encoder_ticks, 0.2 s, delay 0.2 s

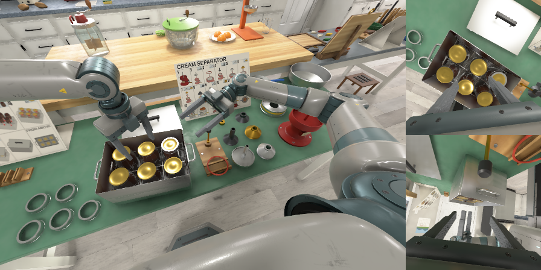R joints 60 52 -71 100 -36 63 -84, 509 -104 216, -30 91 -28, -95 -31 0, 100. L joints 101 30 -100 124 -85 81 -51, 476 88 208, 1 0 -100, 59 -81 1, 90. Torso joints 695. Base. Camera 127 -24 653, 58 -19 -79, -32 -95 0
2727,2637,1242,3188,1633,2766,1095,100,3192,2386,916,3454,1078,2972,1466,90,695,0,0,2048

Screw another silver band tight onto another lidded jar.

2667,2742,1241,3372,1602,2579,1136,100,3215,2616,888,3591,1069,2987,1628,90,695,0,0,2048
